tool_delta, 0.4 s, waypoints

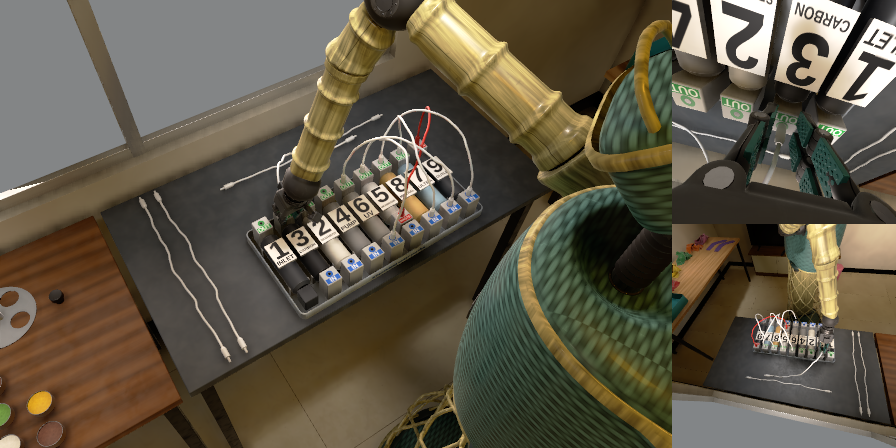R -111 1185 873, -22 92 32, -83 0 -56, 27. Base. Camera 1295, 1 82 58, 100 -2 0

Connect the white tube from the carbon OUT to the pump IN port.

R500488442500506500503 B500500500
